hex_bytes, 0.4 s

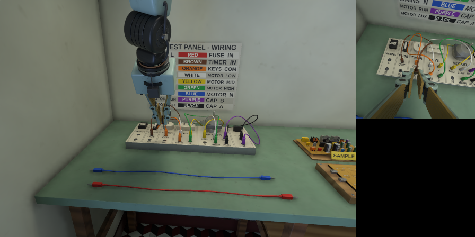R -58 265 681, 4 86 51, 100 0 -8, 11. Base. Camera 416, 0 36 93, 100 -1 0

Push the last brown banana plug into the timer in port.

724807A2F800800800F85800800800
